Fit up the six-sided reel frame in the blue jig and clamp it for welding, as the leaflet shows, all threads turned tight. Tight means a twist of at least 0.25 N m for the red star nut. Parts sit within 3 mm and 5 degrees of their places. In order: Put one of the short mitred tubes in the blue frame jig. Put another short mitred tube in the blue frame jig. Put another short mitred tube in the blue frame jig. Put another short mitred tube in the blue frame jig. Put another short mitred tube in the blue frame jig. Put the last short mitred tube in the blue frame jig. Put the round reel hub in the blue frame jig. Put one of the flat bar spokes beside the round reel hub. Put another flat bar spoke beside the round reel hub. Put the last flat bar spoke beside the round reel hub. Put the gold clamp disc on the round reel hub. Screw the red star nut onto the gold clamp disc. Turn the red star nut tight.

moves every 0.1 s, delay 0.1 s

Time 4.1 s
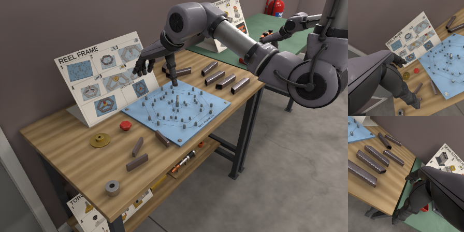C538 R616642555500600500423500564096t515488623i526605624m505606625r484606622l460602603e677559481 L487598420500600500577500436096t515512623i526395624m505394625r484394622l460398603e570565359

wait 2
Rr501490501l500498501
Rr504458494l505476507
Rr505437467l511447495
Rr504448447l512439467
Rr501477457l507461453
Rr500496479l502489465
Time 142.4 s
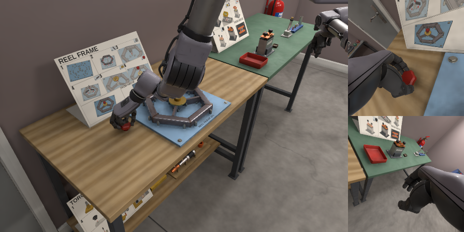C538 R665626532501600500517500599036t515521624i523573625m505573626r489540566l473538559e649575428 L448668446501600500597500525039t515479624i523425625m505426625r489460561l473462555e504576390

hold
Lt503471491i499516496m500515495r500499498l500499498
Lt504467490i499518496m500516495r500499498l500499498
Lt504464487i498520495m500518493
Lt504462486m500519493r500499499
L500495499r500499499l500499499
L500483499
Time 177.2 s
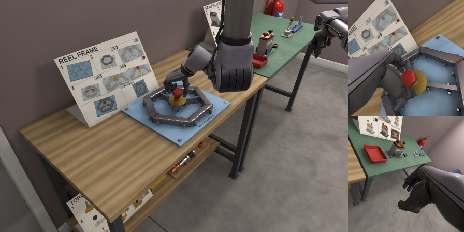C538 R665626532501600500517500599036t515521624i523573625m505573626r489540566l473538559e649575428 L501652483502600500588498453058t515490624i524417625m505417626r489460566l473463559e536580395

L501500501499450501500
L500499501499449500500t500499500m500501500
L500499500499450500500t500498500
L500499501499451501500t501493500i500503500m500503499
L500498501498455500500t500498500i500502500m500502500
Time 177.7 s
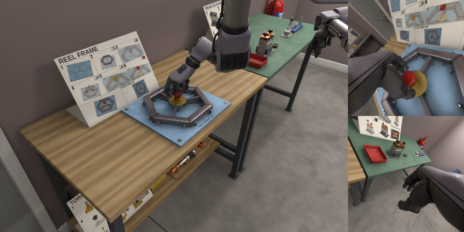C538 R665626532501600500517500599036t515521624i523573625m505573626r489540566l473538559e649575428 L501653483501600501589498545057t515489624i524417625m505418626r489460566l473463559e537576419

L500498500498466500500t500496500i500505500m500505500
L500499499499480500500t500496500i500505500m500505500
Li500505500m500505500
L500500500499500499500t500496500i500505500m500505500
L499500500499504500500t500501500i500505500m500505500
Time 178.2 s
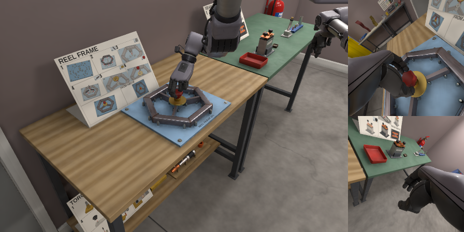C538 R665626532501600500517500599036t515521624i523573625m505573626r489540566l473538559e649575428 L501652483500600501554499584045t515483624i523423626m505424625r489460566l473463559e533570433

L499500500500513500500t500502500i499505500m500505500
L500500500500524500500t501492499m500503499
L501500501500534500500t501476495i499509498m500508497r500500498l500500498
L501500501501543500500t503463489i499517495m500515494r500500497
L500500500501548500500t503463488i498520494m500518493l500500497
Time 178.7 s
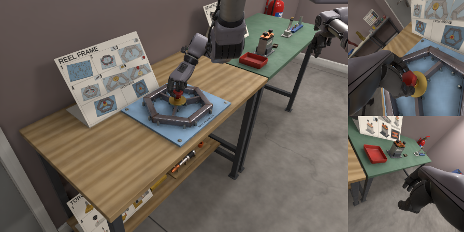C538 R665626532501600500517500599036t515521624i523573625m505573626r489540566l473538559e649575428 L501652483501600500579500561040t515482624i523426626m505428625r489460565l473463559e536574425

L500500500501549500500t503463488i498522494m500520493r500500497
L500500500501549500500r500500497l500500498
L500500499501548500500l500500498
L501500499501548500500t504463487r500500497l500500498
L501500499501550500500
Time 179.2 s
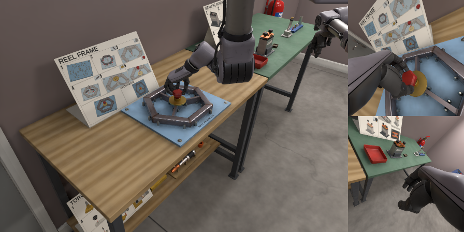C538 R665626532500600500517500599036t515521624i523573625m505573626r489540566l473538559e650575428 L501652484501600499596499474038t515481624i523427625m505429625r489460561l473463555e538579400

L501500499501549500500r500499497l500499498
L501500499500549500500
L500500499500547499500
L500500499500546499500m500520492r500499499l500499499
L501500498500547499500
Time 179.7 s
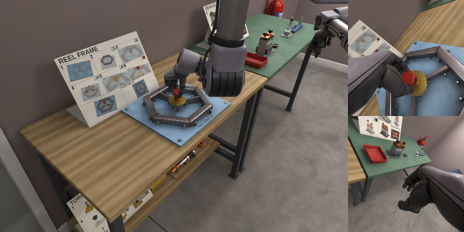C538 R665626532500600500517500599036t515521624i523573625m505573626r489540566l473538559e650575428 L501652484499600499536499407038t515480624i523426625m505428625r488459557l473462553e527579386

L501500498500549498500
L500500498500549498500r500499499l500499499
L500500498499549499500
L501500499499543499500
L500500498499533498500
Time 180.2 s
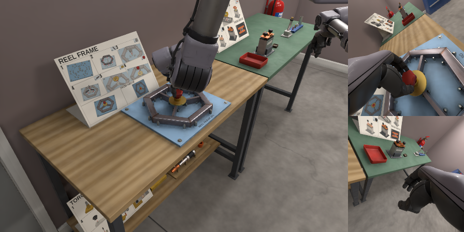C538 R665626532501600500517500599036t515521624i523573625m505573626r489540566l473538559e649575428 L501652484498600500448499415038t515480624i523426625m505428625r488457556l472460551e506576391

L500499498499521498500
L500499498499509499500
L500499499499502499500
hold
hold
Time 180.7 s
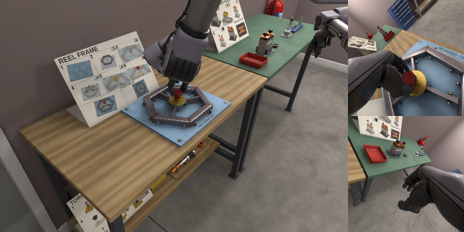C538 R665626532501600500517500599036t515521624i523573625m505573626r489540566l473538559e649575428 L501652484499600501422500437038t514480624i523427625m505428625r488457556l472460551e502575398

L500500498500507500500
L500500498500517500500
L500500499499531500500t506463487
L500500499498545500500
L500500498499552500500
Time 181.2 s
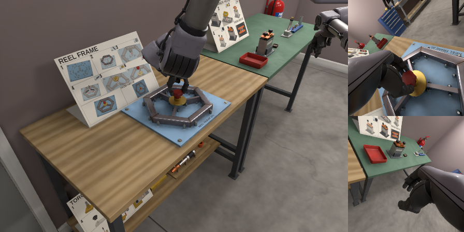C538 R665626532501600500517500599036t515521624i523573625m505573626r489540566l473538559e649575428 L501652484499600501412500452038t514480624i523426625m505428625r488457556l472460551e501574406

L500500498499552500500
L499500498499554500500
L499500498499553500500
L499500498499546500500t501463487
L499500497499536501500
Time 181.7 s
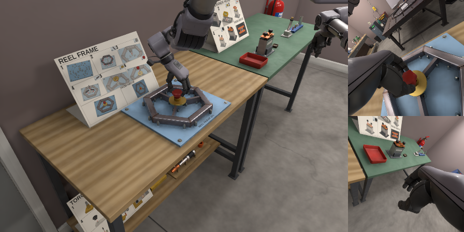C538 R665626532501600500517500599036t515521624i523573625m505573626r489540566l473538559e649575428 L502652484500600501416499554038t519480624i523426625m505429625r488457556l472460551e510566436

L498500497499526501500
L497500497499519501500t495463487m500517493
L496500497499512501500
Lt492462487
hold
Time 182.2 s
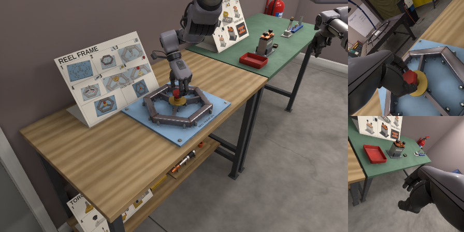C538 R665626532501600500517500599036t515521624i523573625m505573626r489540566l473538559e649575428 L502652484501600500448500585037t523481624i523427625m505431625r488457556l472460551e517562445

Lt491462487
Lt492463488i499520495m500515494
Lt496482496i499510498m500508497
Lt501500500i500500501m500501500
Lt500501500i500499500m500499500
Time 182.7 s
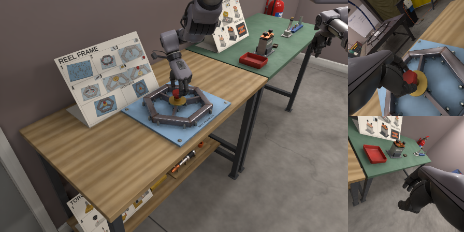C538 R665626532501600500517500599036t515521624i523573625m505573626r489540566l473538559e649575428 L502652484500600500448500585037t523481624i523427626m505430625r488457556l472460551e517562446

L496500498
Lt500499500i500499500m500500499
Lt501500500i500498500m500500499
Lt500504500i501495500m500495500r500500501l500500501
Lt496507500i501492500m500490500r500501505l500501504
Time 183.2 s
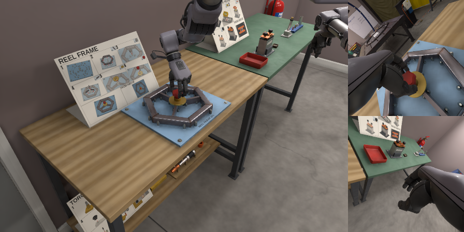C538 R665626532501600500517500599036t515521624i523573625m505573626r489540566l473538559e649575428 L501652483500600500449500586043t523484625i523425626m505427625r488457556l472460551e517562446

Lt494506500i501493500m500488500l501502505
Lt494503500i500496500m500494500r500501505l501502506
Lt496500500m500499500r500501505
Lt498500500m500501500r500501505l500500503
L500500500500490500500t499503500i500496500m500497500r500501504
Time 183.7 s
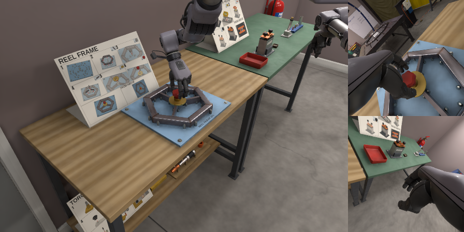C538 R665626532501600500517500599036t515521624i523573625m505573626r489540566l473538559e649575428 L501652483500600500449500586057t516489625i524417626m505417625r489459563l473462558e517562446

L500500500501474500500t499506500i501493500m500494500l500500501
L499497499500469500500t499506500m500494500
L500493499500474499500
L501487501501480499500
L500483500500482500500
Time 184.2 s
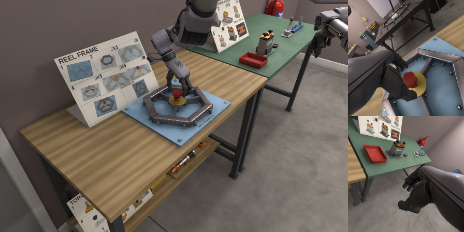C538 R665626532500600500517500599036t515521624i523573625m505573626r489540566l473538559e649575428 L501650484500600500418499558070t515495625i524411626m505411625r489460566l473462559e511566437

L501474497500485500500
L504464495500491499500
L508465489500493499500
L514470484500489499500
L519481477500486499500
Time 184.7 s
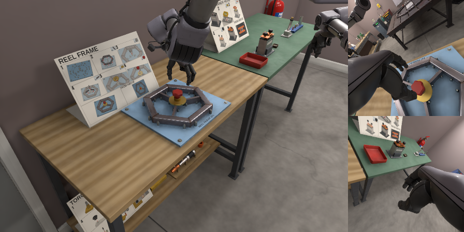C538 R665626532500600500517500599036t515521624i523573625m505573626r489540566l473538559e650575428 L504634480499600501407499538070t515496625i524410626m505411625r489460566l473462559e505572420

L521491475500485499500
L521497475499485499500
L519500478499486499500
L516500481500488499500
L513500484500491499500
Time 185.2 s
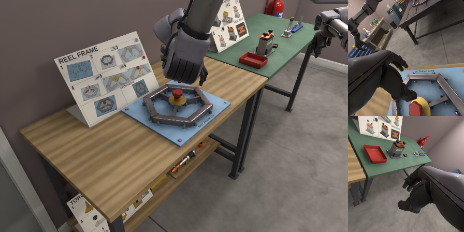C538 R665626532500600500517500599036t515521624i523573625m505573626r489540566l473538559e650575428 L515630468499600500401499511070t515496625i524410626m505411625r489460566l473462559e503575397

L508500491500494500500
hold
hold
hold
hold
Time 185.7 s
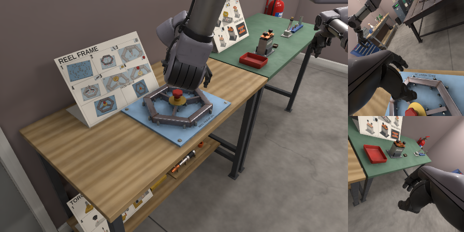C538 R665626532501600500517500599036t515521624i523573625m505573626r489540566l473538559e649575428 L518630465499600500400499504070t515496625i524410626m505411625r489460566l473462559e504576390

L500501500
hold
L500501500
hold
hold
hold
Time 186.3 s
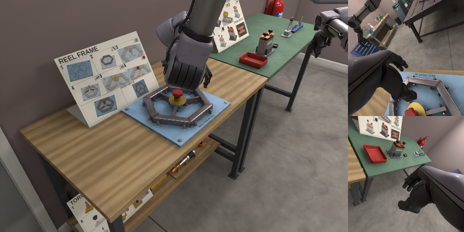C538 R665626532501600500517500599036t515521624i523573625m505573626r489540566l473538559e649575428 L518630465499600500400499504070t515496625i524410626m505411625r489460566l473462559e504576390

hold
hold
hold
hold
hold
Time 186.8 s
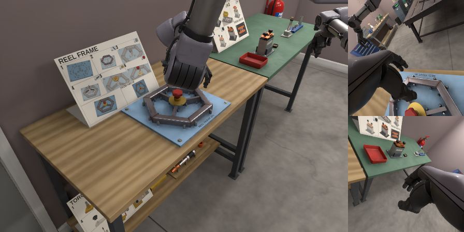C538 R665626532501600500517500599036t515521624i523573625m505573626r489540566l473538559e649575428 L518630465499600500400499504070t515496625i524410626m505411625r489460566l473462559e504576390

done
